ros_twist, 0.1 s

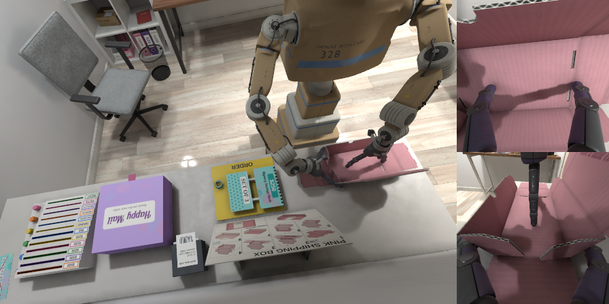R 469 -90 825, -1 88 -47, 100 1 0, 126, tips 0 -90 135, 0 88 137. L 472 45 816, 7 -1 -100, 3 100 -1, 126, tips 0 76 146, 0 -73 147. Base. Camera 789 -488 1767, -45 -5 -89, 13 98 -12

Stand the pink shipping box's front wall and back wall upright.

right_twist: {linear: {x: -0.001, y: -0.009, z: 0.022}, angular: {x: 0.00, y: 0.00, z: 0.00}}
right_gripper: {position: 0.126}
right_thumb: {thumb_x: 0.000, thumb_y: 0.015, thumb_z: 0.008}
right_index: {index_x: 0.000, index_y: -0.016, index_z: 0.014}
left_twist: {linear: {x: 0.000, y: 0.000, z: 0.000}, angular: {x: 0.00, y: 0.00, z: 0.00}}
left_gripper: {position: 0.126}
left_thumb: {thumb_x: 0.000, thumb_y: 0.000, thumb_z: 0.000}
left_index: {index_x: 0.000, index_y: 0.000, index_z: 0.000}
cmd_vel: {linear: {x: 0.000, y: 0.000}, angular: {z: 0.00}}
